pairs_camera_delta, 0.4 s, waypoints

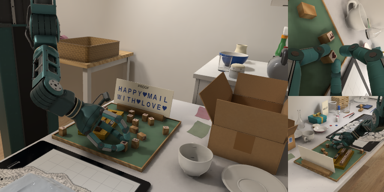R -58 126 682, 84 54 -8, -1 -12 -99, 20, tips 0 -20 152, 14 8 150, -17 10 152. Base. Camera 399, 8 -94 -35

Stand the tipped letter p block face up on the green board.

position x=+2 y=+1 z=-1 grip=+3 thumb thumb_x=+0 thumb_y=+0 thumb_z=+1 index index_x=+4 index_y=+2 index_z=+2 middle middle_x=-1 middle_y=+1 middle_z=+1 | base forward=+0 left=+0 turn_left=+0.0
